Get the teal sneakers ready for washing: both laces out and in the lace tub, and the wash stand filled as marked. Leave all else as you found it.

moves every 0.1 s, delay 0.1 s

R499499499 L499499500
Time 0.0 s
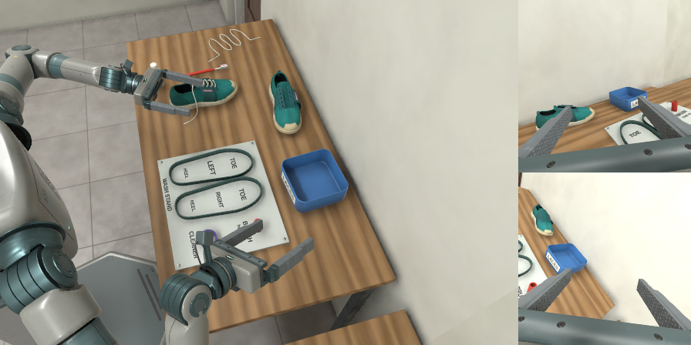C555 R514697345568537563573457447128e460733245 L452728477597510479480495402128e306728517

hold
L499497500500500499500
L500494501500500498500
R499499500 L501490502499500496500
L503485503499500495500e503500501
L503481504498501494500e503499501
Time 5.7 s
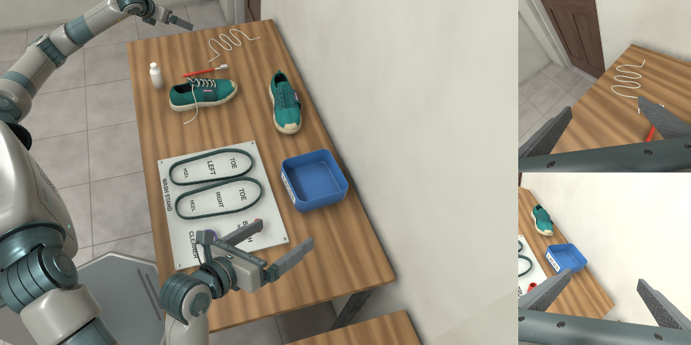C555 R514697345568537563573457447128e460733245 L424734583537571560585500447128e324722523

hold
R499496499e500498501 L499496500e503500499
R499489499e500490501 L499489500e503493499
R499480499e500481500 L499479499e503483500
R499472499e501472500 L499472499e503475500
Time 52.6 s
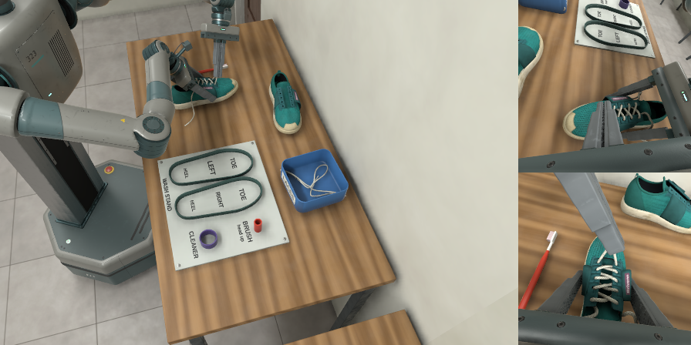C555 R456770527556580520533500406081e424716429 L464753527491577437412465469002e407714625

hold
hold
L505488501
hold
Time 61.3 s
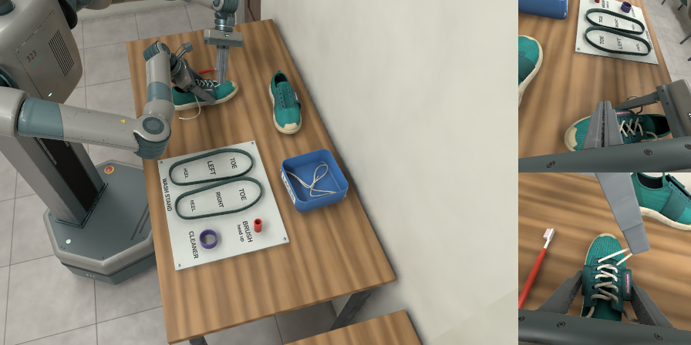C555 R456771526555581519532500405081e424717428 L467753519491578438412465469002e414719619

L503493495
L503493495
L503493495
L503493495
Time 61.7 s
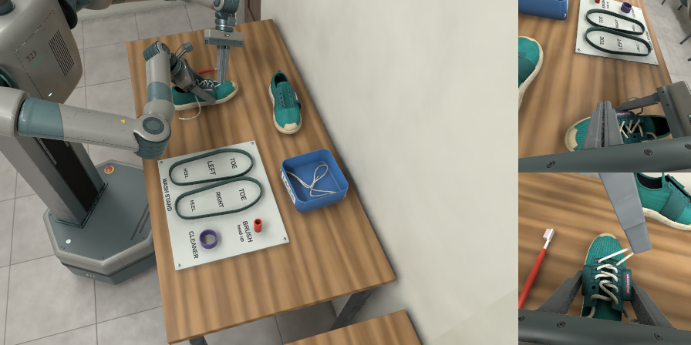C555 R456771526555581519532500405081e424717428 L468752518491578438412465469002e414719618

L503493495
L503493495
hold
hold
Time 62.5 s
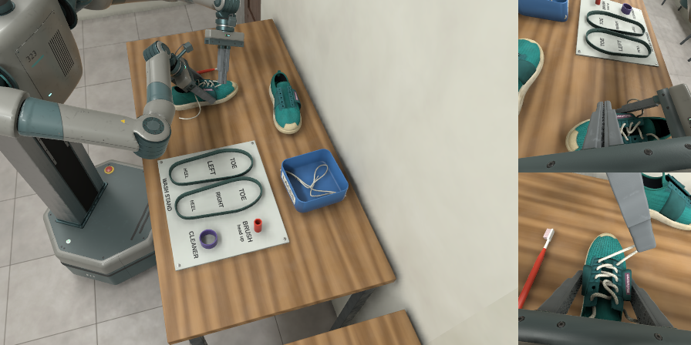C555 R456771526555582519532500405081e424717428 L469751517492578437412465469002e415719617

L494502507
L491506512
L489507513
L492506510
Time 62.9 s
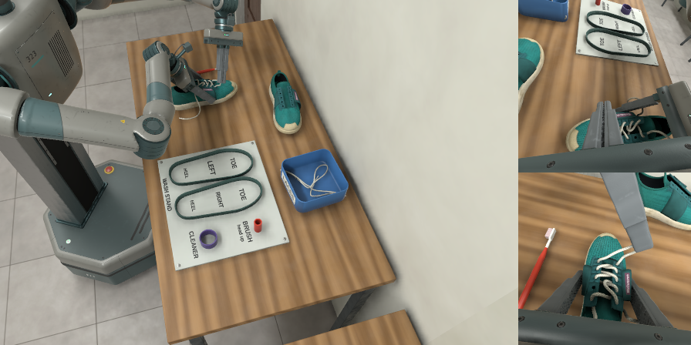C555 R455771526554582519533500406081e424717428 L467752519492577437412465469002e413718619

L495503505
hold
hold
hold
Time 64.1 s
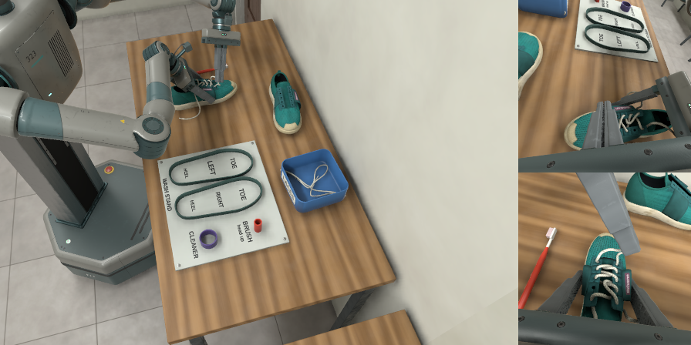C555 R455771526554582520533500406081e424717428 L466754522493577436412465469002e410717622

hold
hold
hold
hold
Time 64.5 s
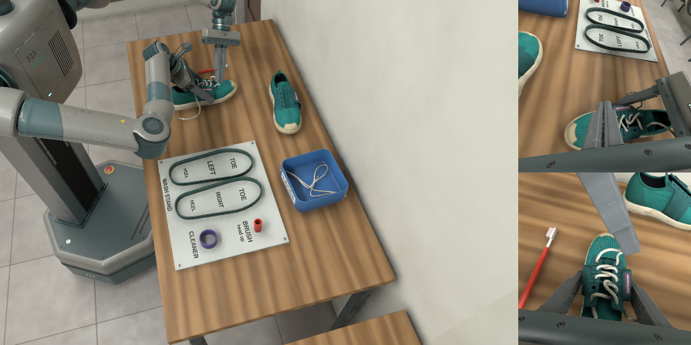C555 R455771526554582520534500406081e424717428 L466754522493577436412465469002e410717622

L500496500
L501493501
L503490501
L503489501
L503491501
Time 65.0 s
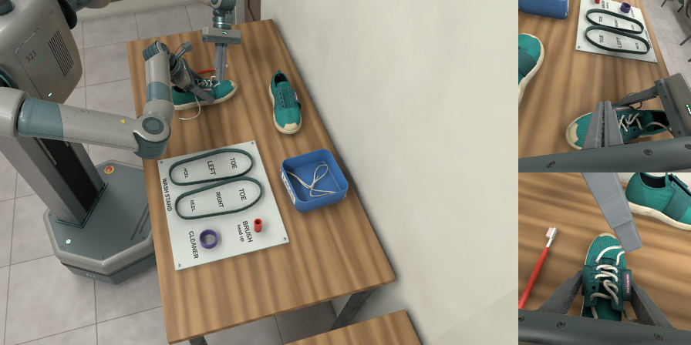C555 R455771526554582520534500406081e424717428 L466752522493577436412466469002e410717622

L502493500
L501495500
L500496500
L500496500
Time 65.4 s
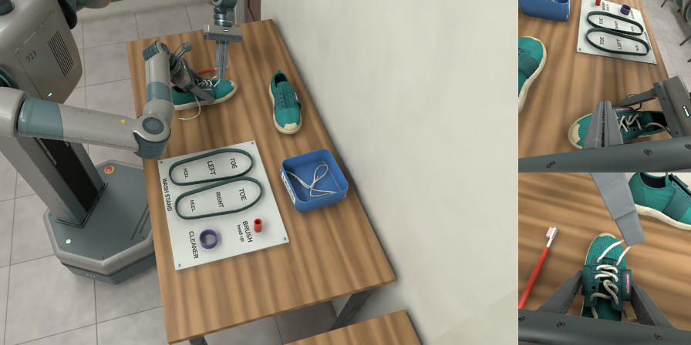C555 R455771526554582520534500406081e424717428 L467750522493577436412465469002e411716622

L500496500
L501495500
L501495500
L501494500
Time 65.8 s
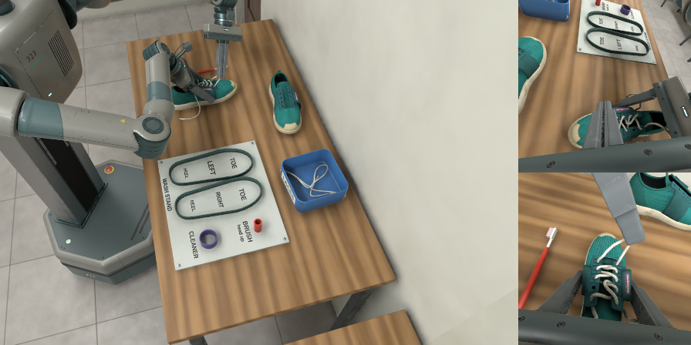C555 R455771526554582520534500406081e424717429 L467750523492577437412465469002e411716621

L501494499
L501493499
L502493499
L502492500
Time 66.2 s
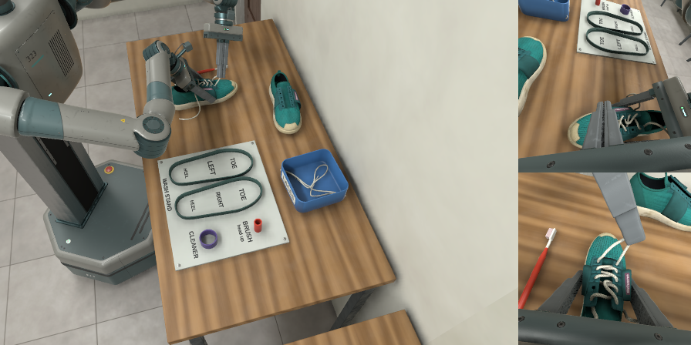C555 R456771526555581519534500406081e424717429 L467749523492577437412465469002e412716621

L503492500
L503492500
L503491500
hold
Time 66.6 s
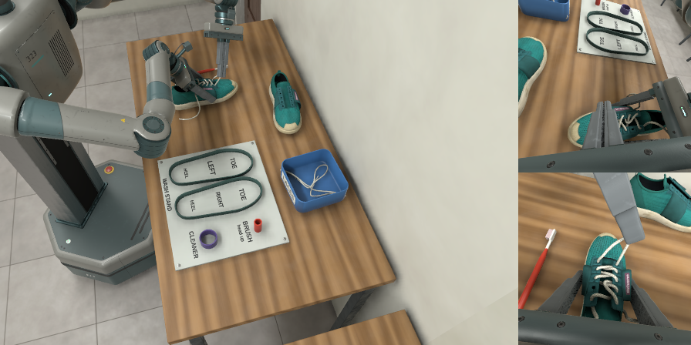C555 R456771526555581519533499406081e424717429 L468749523491577437412465469002e412716621

L503490500
L503490500
L504490500
L504490500
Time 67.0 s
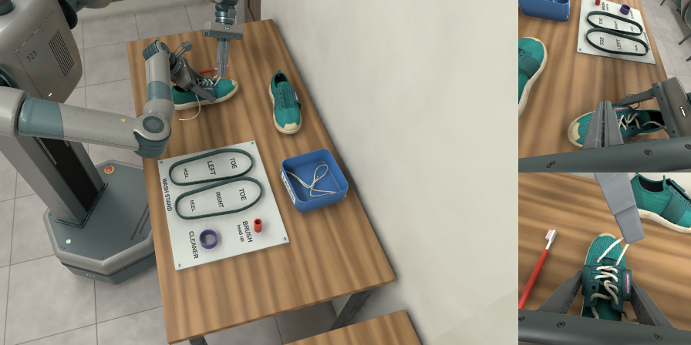C555 R456770526556581519533499406081e424716429 L468748523491577437412465469002e413716621

L504489500
L504488500
hold
hold
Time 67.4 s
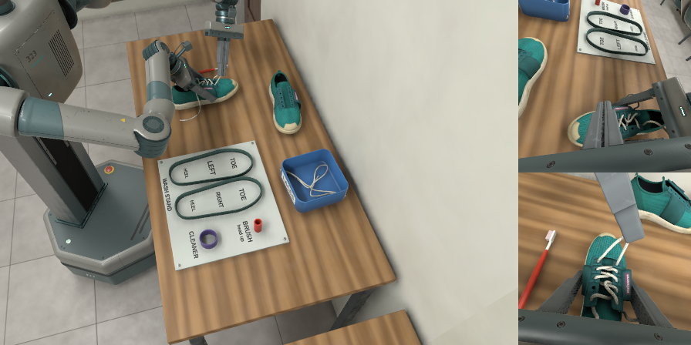C555 R456770526556581519533499406081e424716429 L468748523491578438412465469002e413715621

L504489499
hold
hold
hold
L505488500
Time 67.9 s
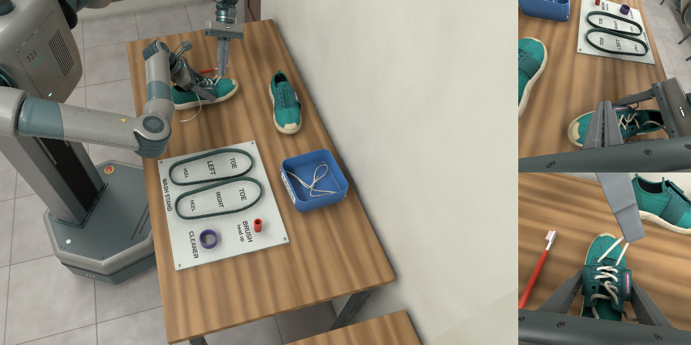C555 R456770526556580519533499406081e424716429 L468747523491578438412465469002e413715621

L506487500
L506485500
L507484500
L507483501
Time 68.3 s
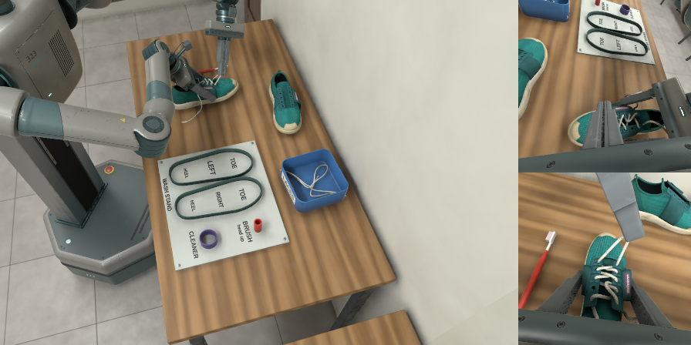C555 R456769526556580519533499406081e424716429 L468747523491578438412465469002e414715620

L508482501
L508481501
L508480500
L509480500
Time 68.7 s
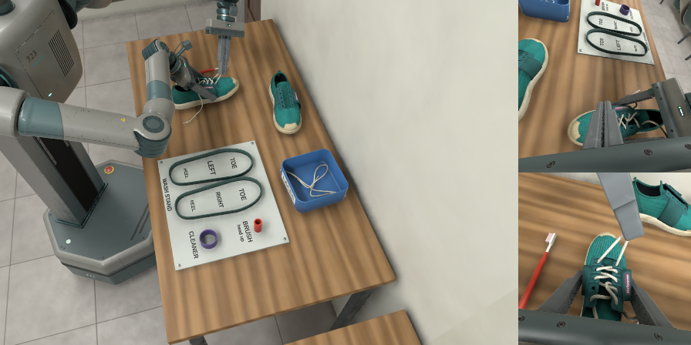C555 R457769526557580520533499406081e424716429 L469746524490578438412464469002e414715620

L509479501
L510478501
L510477501
L510478501
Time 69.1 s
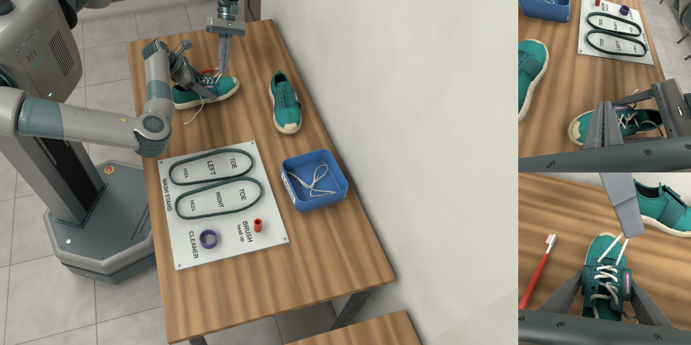C555 R457768526558579520533499406081e424716429 L469744524490578438412464469001e415714620

L510478501
L510478501
L510478500
L510478500
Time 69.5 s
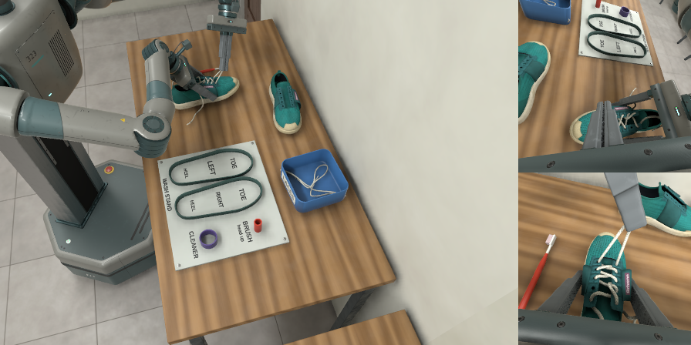C555 R457768526558579520533500406081e424716428 L470742524490578438412464469002e416714619

L510478500
hold
L508481501
hold
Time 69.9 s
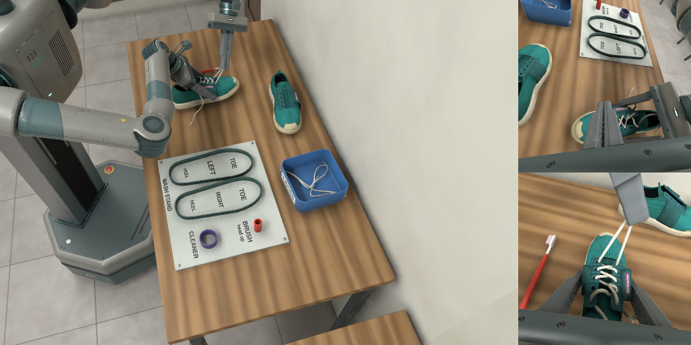C555 R457768526558579520533500405081e424716428 L471741524490578438412464469001e417713619

hold
hold
hold
L506485499
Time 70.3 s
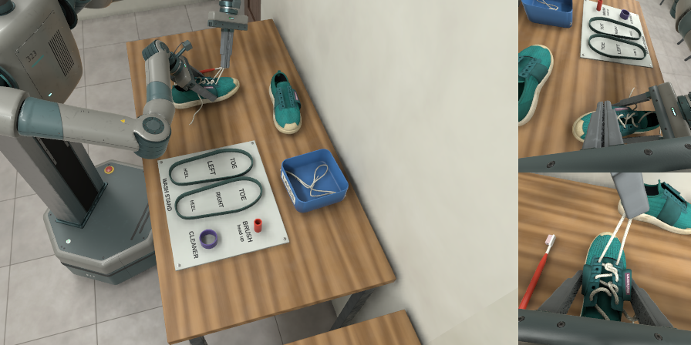C555 R457769526557580520532501405081e424716428 L471740525490578438412464469001e417713619

L507484499
L507482499
L508481499
L508481499
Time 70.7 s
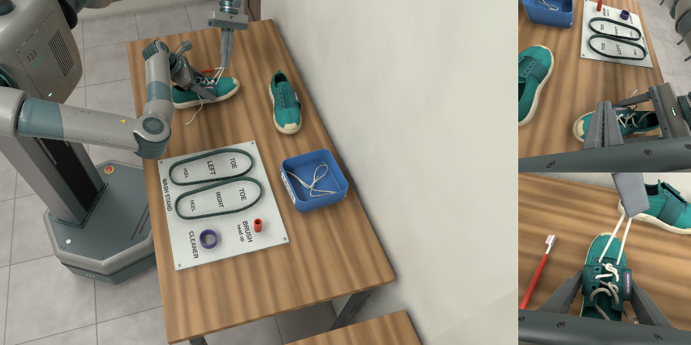C555 R457768526557580520532501405081e424716428 L472739525490578438412464469001e417713619

L509480499
L509479500
L509479500
L509478500
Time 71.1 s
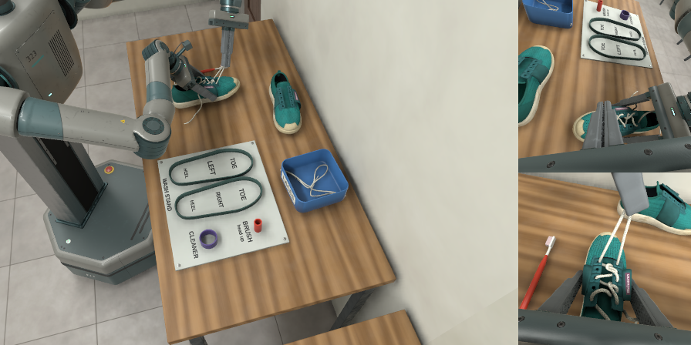C555 R458768526558579520531502405081e424716428 L472738525490578439412464469001e418713618

L509478500
L510477500
L510477500
L510476500
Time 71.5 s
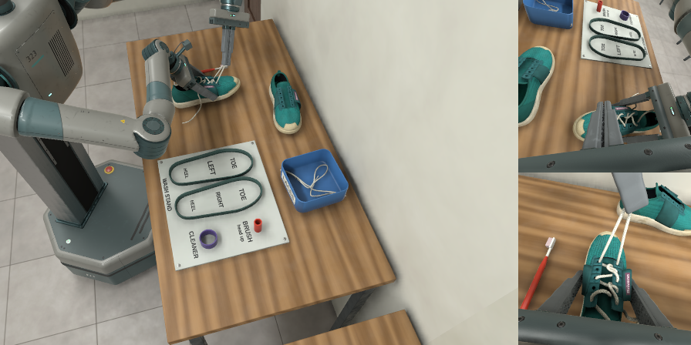C555 R458767526558579521531502405081e424716428 L473737525490578439412464469001e418712618

L510476500
L511476500
L511475500
L511475500
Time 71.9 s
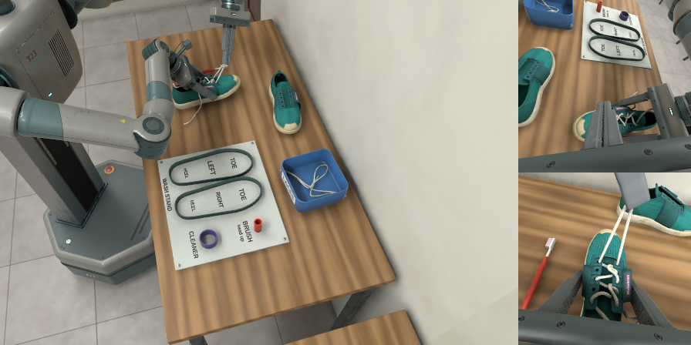C555 R458767526558579521531502405081e424716428 L473736525489578439412464469001e419712618

L511475500
L511476500
hold
hold
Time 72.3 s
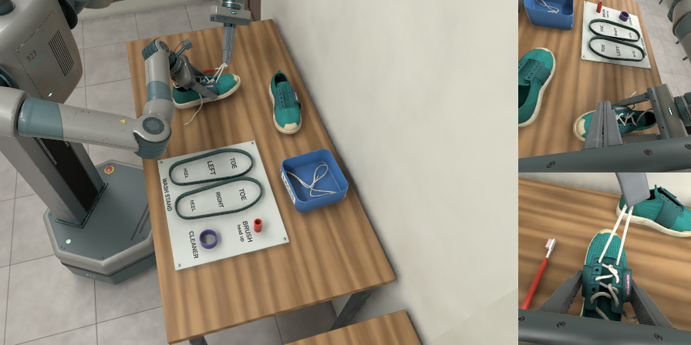C555 R458767526559578521531502405081e424716428 L473735526489579439412464469000e420711617

hold
L506486498
L502495497
L498503496
L496509496
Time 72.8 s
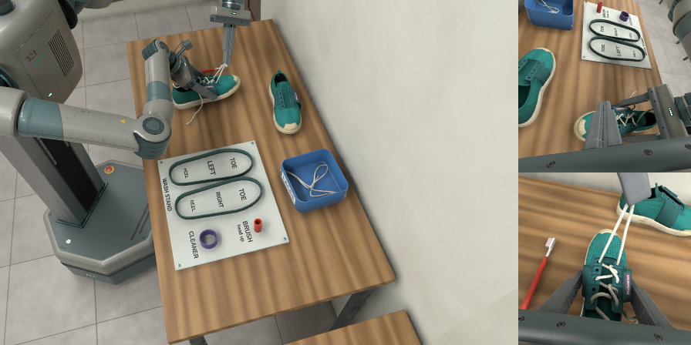C555 R458768526558579521531502405081e424716428 L473736525489578439412464469000e419712618

L494513495
L492516495
L493512496
R497501500499499501490
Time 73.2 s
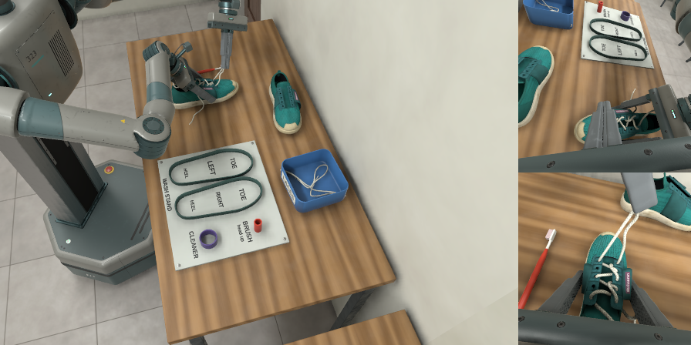C555 R456771526555581520533500406080e424717428 L471741524492577437412465469000e415713620

hold
L499500499
hold
hold
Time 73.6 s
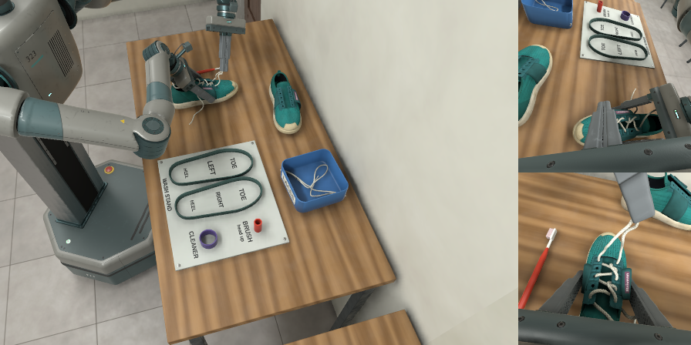C555 R455771526554582520533501406079e424717428 L470743524493577436412466469000e414714621

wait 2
L500496500
L502493501
L503490501
L503489501
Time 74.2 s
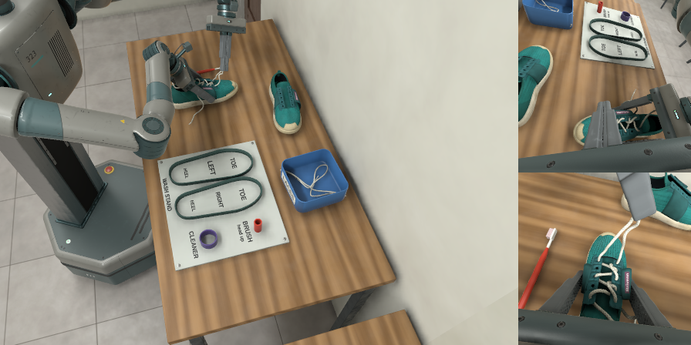C555 R455771526554582520533501406079e424717428 L471742524493577436412465469000e414714620

L502490500
L503491499
L502491499
L502491499
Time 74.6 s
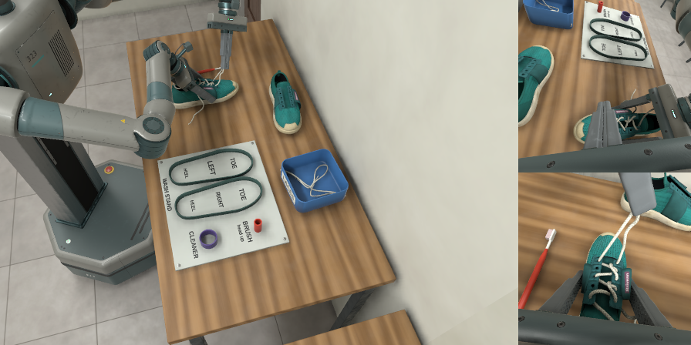C555 R456771526555581520533500406079e424717428 L471741524492577437412465469000e415713620

L502491499
R496502500499499501500 L503491499
L503491499
L503490499
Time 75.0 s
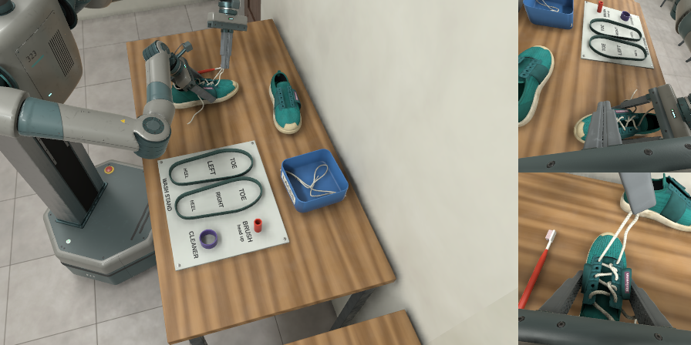C555 R456770526555581520533501406079e424717428 L472740525492577437412465469000e416713620

hold
L503490499
L503490499
L504490499
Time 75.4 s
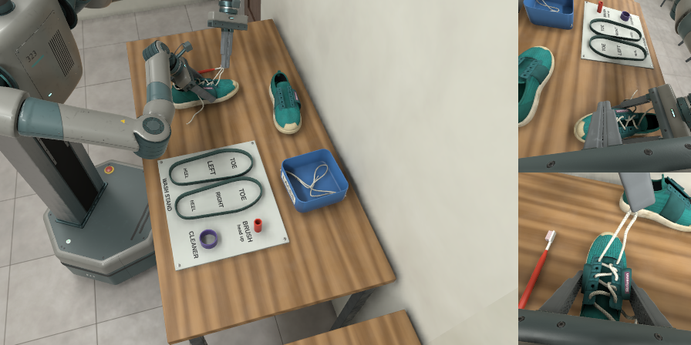C555 R456770526556581520533501405079e424717428 L472739525491578437412465469000e416713620

L504489499
hold
L504489498
L504488498
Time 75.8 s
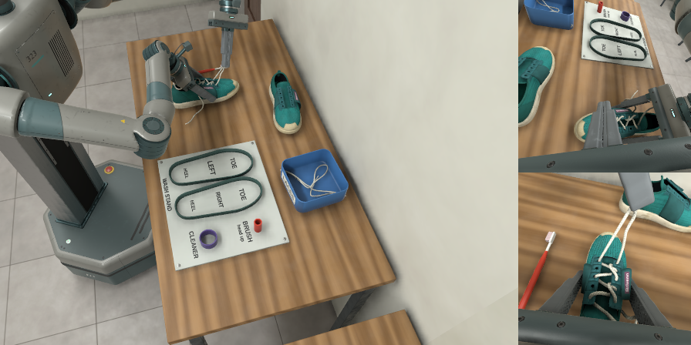C555 R456770526556581520532501405079e424717428 L472739525491578438412465469000e416713619

hold
L504488499
L504488499
L504487499
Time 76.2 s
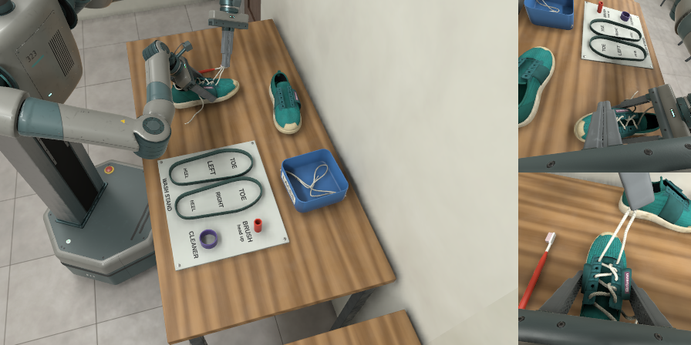C555 R456769526556580520532501405079e424717428 L472739525491578438412465469000e417713619

hold
hold
hold
hold
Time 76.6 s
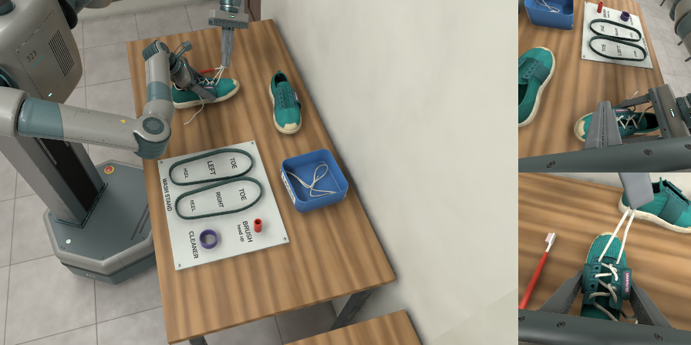C555 R457769526556580520532501405079e424717428 L472738525491578438412465469000e417712619

L505488499
L505487499
L505486499
L505485499
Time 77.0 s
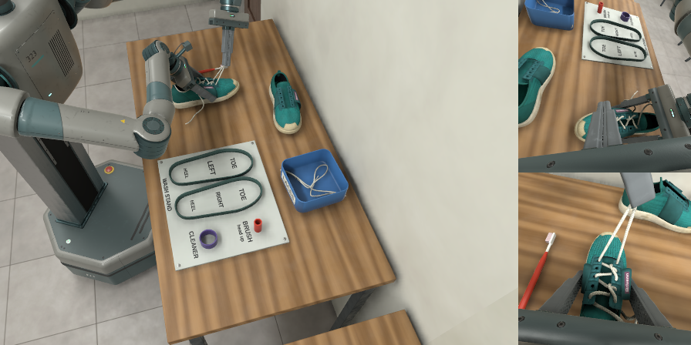C555 R457769526556580520532501405079e424717428 L473738525491578438412465469000e417712619

L505485499
L506484499
L506484499
L506483499
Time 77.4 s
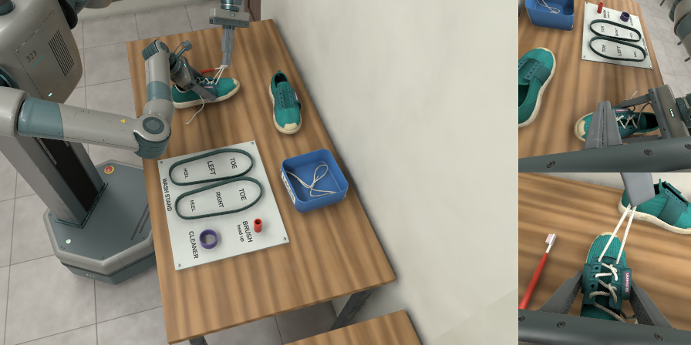C555 R457769526557580520532501405079e424716428 L473737525491578438412465469000e418712619

L506482499
L507482500
L507481500
L508481500
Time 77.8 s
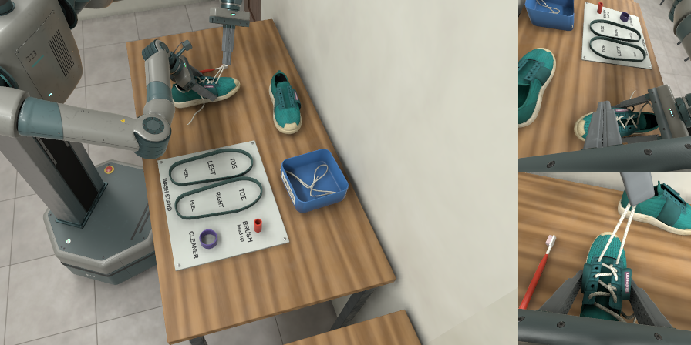C555 R457768526557579520532501405079e424716428 L473736525490578438412465469000e418712618

L508480500
L508480500
L508479500
L509479500
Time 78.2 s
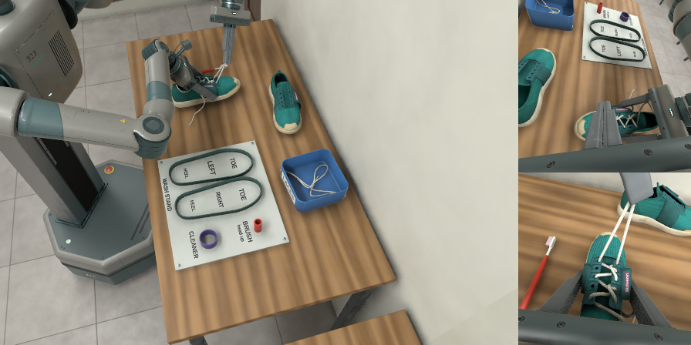C555 R457768526558579520532501405079e424716428 L473736526490578439412464469000e419712618

L509478500
L509478500
L509477500
L510477500
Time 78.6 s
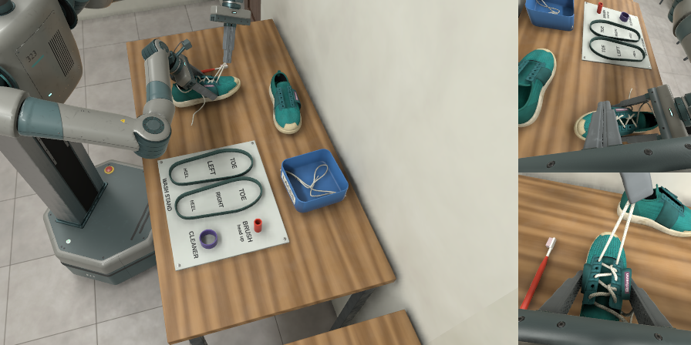C555 R458767526558579521532501405079e424716428 L474735526489578439412464469000e419711618

L510476500
L510476500
L510476500
hold
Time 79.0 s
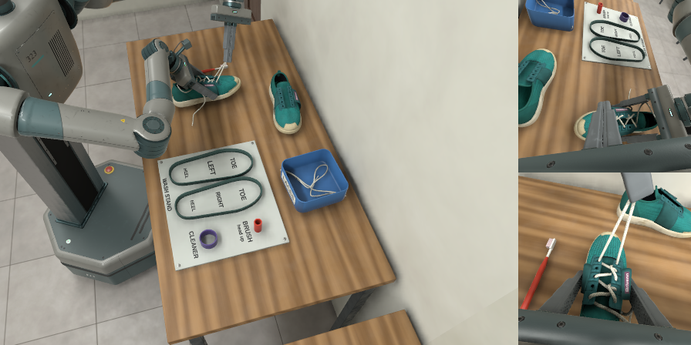C555 R458767526559578521532501405079e424716428 L474734526489579439412464469000e420711617

hold
hold
L505486499
L501495498
L498503497
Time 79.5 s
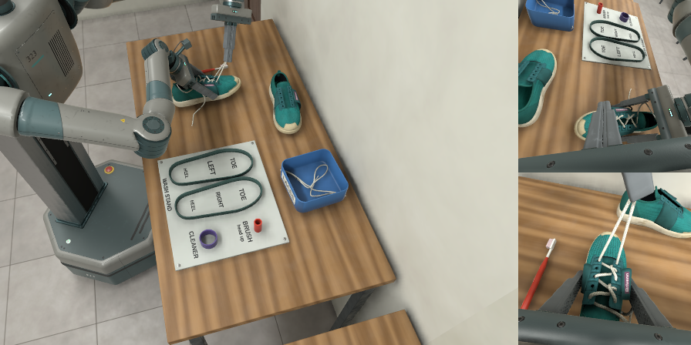C555 R458767526559578521532501405079e424716428 L474734526489579439412464469000e420711617

L496508496
L494513495
L492515495
L493512496
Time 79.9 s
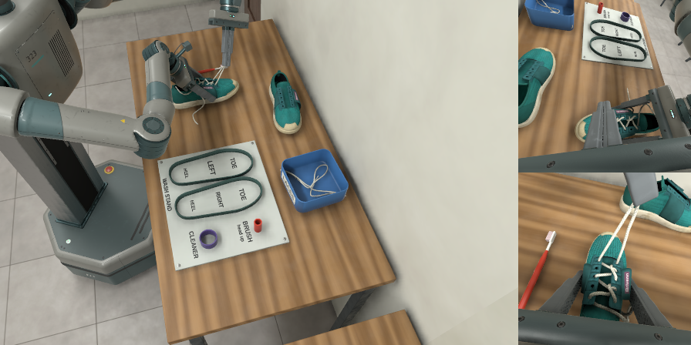C555 R456770526555581520533500406079e424717428 L472739525491578438412465469000e417713619

hold
hold
hold
hold
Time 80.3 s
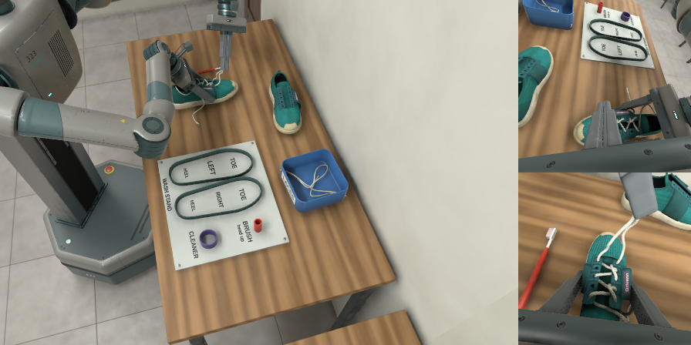C555 R455771526554582520533501406079e424717428 L471742524493577436412465469000e415714620

hold
L500496500
L501492500
L503490501
L503489501
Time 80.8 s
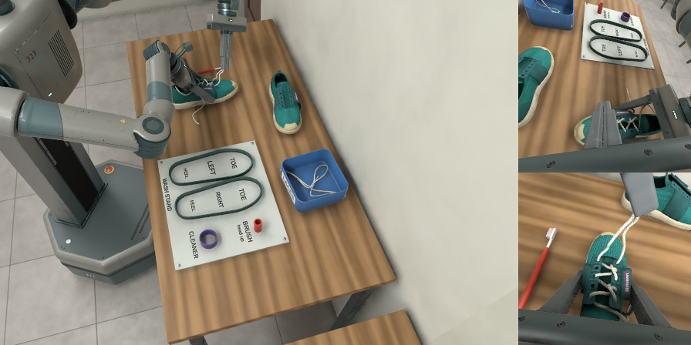C555 R455771526554582520533501406079e424717428 L471741524493577436412465469000e415713620

L503491500
L502491500
L502492499
L502492499
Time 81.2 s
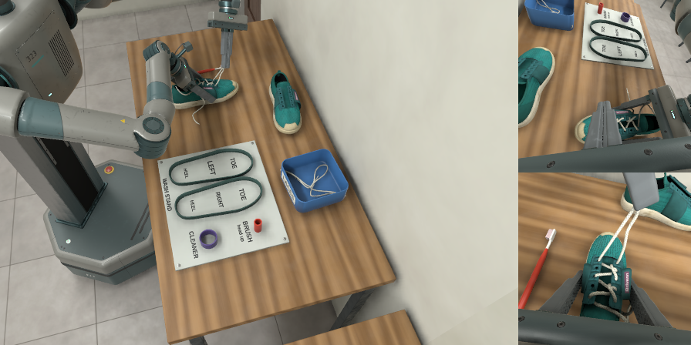C555 R456771526555581520533500406079e424717428 L472739525492577437412465469000e416713620

L502492499
L502492499
L502491499
L503491499
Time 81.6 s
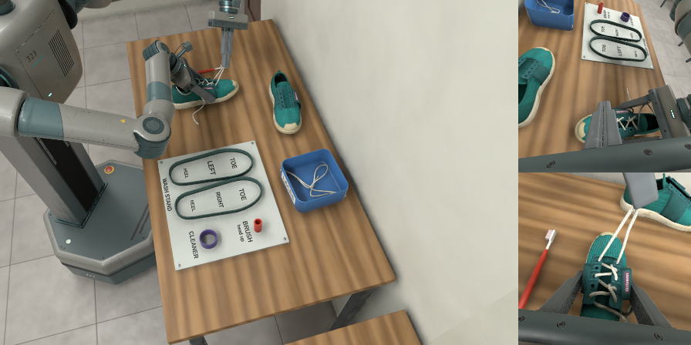C555 R456770526555581520533500406079e424717428 L472739525492577437412465469000e416713620

L503490499
L503490499
L503490499
L503490499
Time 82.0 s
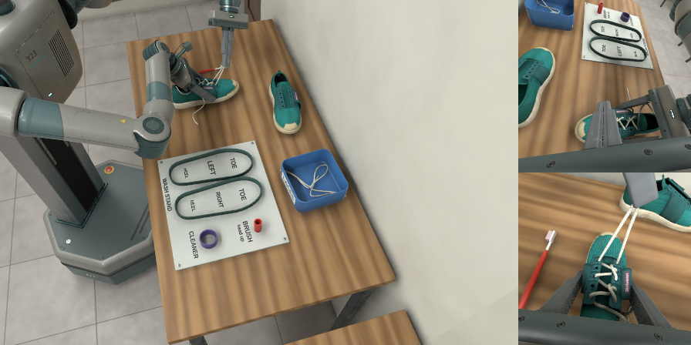C555 R456770526556581520533500406079e424717428 L472738525491578437412465469000e417712619

L503489499
L504489499
L504488499
L504488499
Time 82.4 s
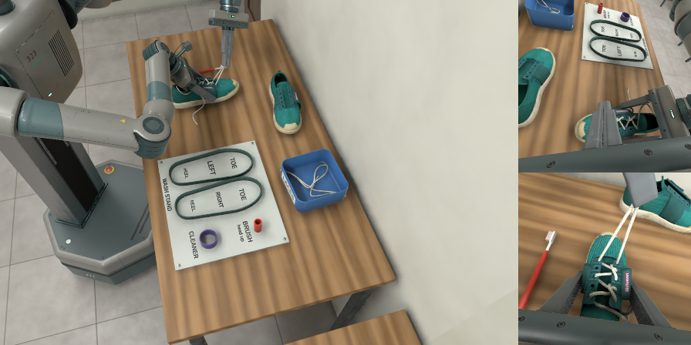C555 R456770526556581520533500406079e424717428 L472738525491578438412465469000e417712619

L504488499
L504488499
L504487499
L504487499
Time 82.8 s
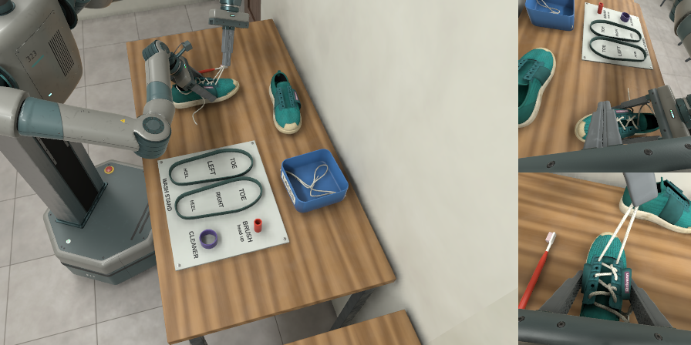C555 R456769526556580520533500405079e424716428 L473738525491578438412465469000e417712619

hold
R493508500 L504488499
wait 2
L504487499
L505486500
L506485500
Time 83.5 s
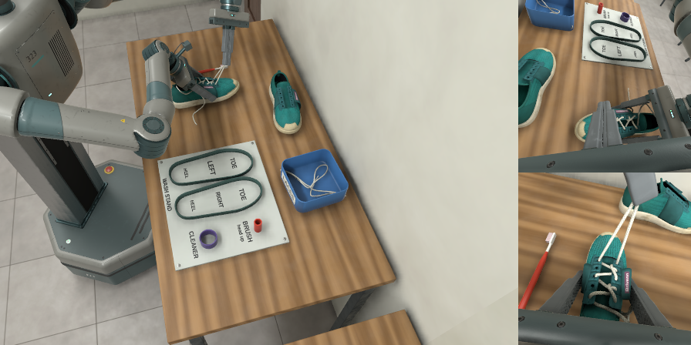C555 R457769526556580520533500405079e424716428 L473737525491578438412465469000e418712619

L506484500
L506484500
L506483500
L506482500
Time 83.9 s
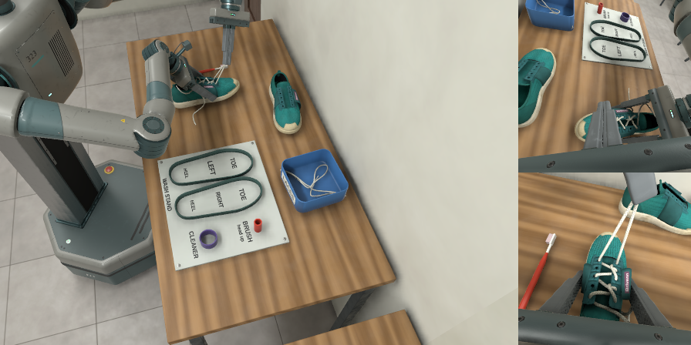C555 R457769526557580520533500405079e424716428 L473737525490578438412465469000e418712618

L507482500
L507481500
L508481500
L508480500
